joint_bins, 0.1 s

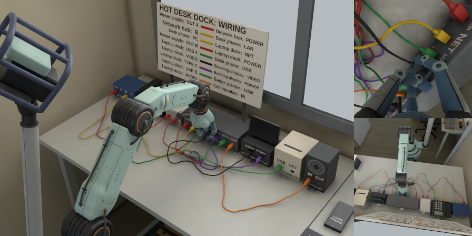R joints -3 24 73 1 59 4, 622 39 43, 19 3 -98, 98 -2 19, 24, tips 0 28 102, 17 2 148, -13 2 147. Torso joints 41. Base. Camera -504 -884 1179, 59 56 -58, 65 -76 -7

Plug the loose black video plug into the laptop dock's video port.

128 128 128 128 128 128 15 128 128 128 128 128 128 128 128 128 128 128 128 128
